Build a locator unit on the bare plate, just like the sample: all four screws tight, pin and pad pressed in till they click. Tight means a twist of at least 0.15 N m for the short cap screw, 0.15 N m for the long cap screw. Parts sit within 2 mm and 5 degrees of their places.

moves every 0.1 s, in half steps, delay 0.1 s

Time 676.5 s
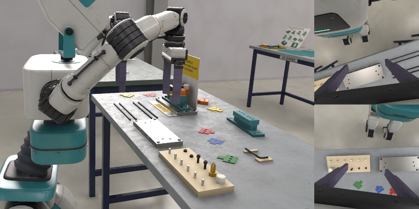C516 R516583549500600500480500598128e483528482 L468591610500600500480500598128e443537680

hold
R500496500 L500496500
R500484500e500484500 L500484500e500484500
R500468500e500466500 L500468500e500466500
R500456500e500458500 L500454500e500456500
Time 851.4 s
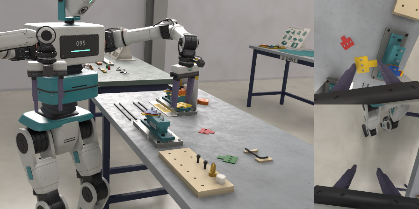C516 R409603560500600500593500537070e337549541 L526608616495600507422501437074e516536685

L416478418498538501500
L426488427498532501500e470488432
L439498438500524500500
L459516459500514500500
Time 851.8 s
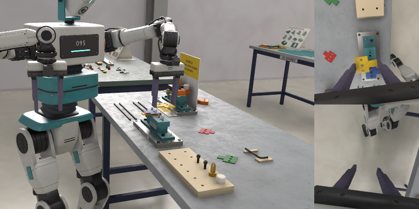C516 R409603560500600500593500537070e337549541 L509605600497600508409501459074e509534669

L480530479498508501500
L493522492498504501500
hold
hold
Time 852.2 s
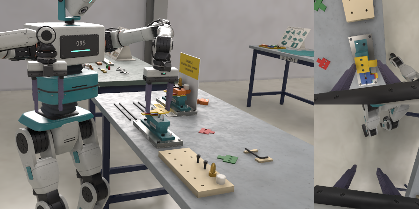C516 R409603560500600500593500537070e337549541 L506610597497600508407500463074e508536666

hold
L503504501
L503508501
L500514500
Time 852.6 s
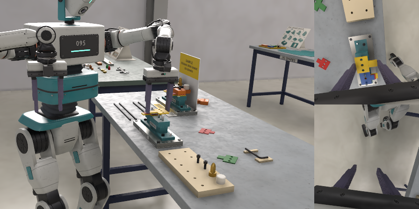C516 R409603560500600500593500537070e337549541 L506611597497600508407500462074e508536666

L500514500
L500510500
hold
hold
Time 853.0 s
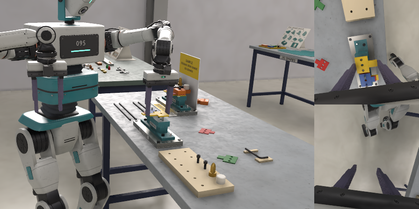C516 R409603560500600500593500537070e337549541 L506613597497600508407500462074e508537666

hold
L500516500
L500532500
L500524500
L500506500
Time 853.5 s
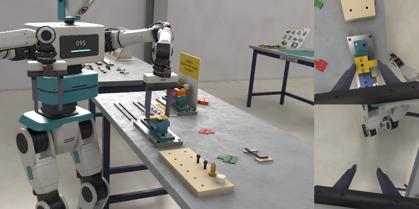C516 R409603560500600500593500537070e337549541 L506617597497600508407500462074e509540666

hold
hold
L500500500500500500511
hold
